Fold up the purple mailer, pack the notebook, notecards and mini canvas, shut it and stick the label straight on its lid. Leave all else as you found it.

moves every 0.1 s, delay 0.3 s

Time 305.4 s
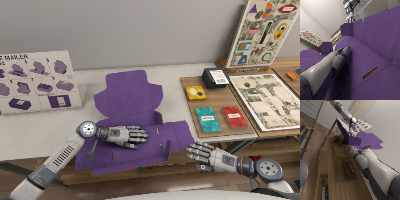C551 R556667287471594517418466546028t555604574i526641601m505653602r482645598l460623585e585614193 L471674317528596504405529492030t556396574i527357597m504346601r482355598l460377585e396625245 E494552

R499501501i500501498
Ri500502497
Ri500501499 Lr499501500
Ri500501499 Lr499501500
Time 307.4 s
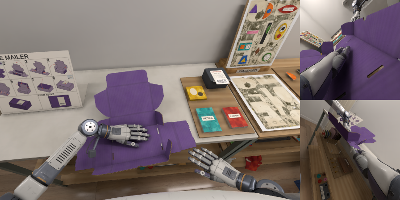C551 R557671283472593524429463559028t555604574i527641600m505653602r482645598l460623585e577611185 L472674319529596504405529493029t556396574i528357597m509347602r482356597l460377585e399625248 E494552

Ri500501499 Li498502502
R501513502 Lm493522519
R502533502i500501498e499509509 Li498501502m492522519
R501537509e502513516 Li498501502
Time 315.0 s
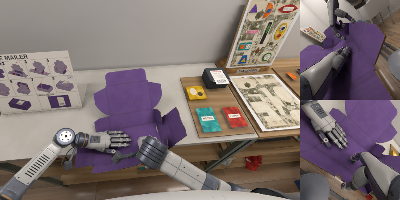C552 R491655296504597477482523596075t515501625i523592625m506592625r490540566l479539560e564636253 L450675310526596505405527486033t556396574i527354593m505342596r483352594l460377585e385618234 E494552

R499504511489500497500t501510501e494496520 Li501503501r500507507
R500506504493500498500t501510501e501497512 Li501504503m499509510
R500507501t501509501e506497508 Lm499510511
R500509500t500509501e508497505 Li500504505
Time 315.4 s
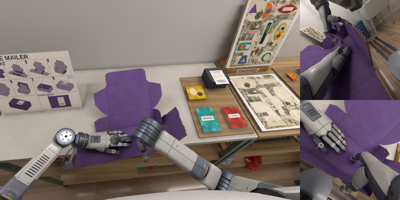C551 R490655303507593464483537591080t515496624i523592625m506592625r490540566l479539560e559634264 L450675310526596505405526486033t556396574i527354593m504343597r482352594l460377585e385618235 E494552

R500511500e509498504 Li500504505m499512513
R501511500t500507501i501501500e507499502 Li500504506m499512514
Lm499513514r501507507
Li500504506m499512513
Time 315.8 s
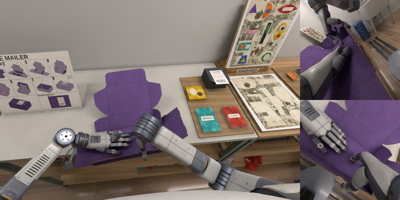C551 R489656304507591460483541590073t515502624i523590625m506591625r490540566l479539560e559633268 L450675310526596505405526486032t556396574i527356593m504343597r482353595l460377585e385618235 E494552

Rt500503500i502504500m500503500 Li500505506m500513514r501507507
Ri502505500 L496508500m500514514r501505506
Rt500502500m500504500 L498501500i500505506m500515515
Rt500501500i502506500 L500492500r501505506
Rt500500501i502507501m500504501 L501485501i500505506r501506507
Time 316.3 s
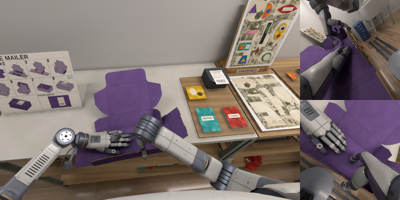C551 R490656304507592461483540590068t515505625i523588625m506589625r490540566l479539560e561633269 L450675310527596505405527486031t556396574i527356595m504344599r482355596l460377585e385618235 E494552

Ri502508500m500505501 L502480502i500500501m500511510r500502503
Rt499500500 L502482502i500497497m500509508r500497497
Rt500501500i502510499 L500488501i500496496m500496497r499495495
Rm500505501 L480495498499499502500i500497497m500489490r500496495
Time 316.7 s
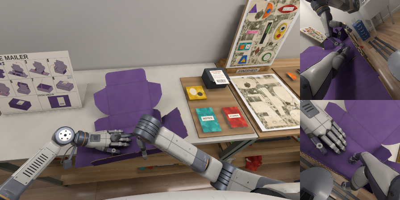C551 R490656304507592461483540590069t515504624i523588625m506590625r490540566l479539560e561633269 L450671310524597504404525486025t556396574i527361601m504353608r483360602l460377585e384617235 E494552

Ri502511499 L456498495499497503500m500488488
Rt500501500 L440500493499496503500m500493493
Ri503512499m500506501 L438500493499496502500i500500499m500497496
L439502497499495502500
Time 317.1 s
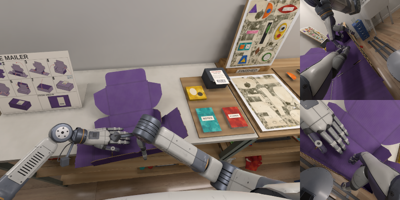C551 R490656304507592461483540590071t515503625i523588626m506590625r490540566l479539560e561632269 L448665309522598504404522485026t556396574i527357598m504354610r482356599l460377585e380614235 E494552

Ri503513498 L441505504499492501500i500500499
Rt499500500m500506500 L445508516500490499500
Ri503514498 L452510528501489498500
Ri503514498 L466510541500491499500
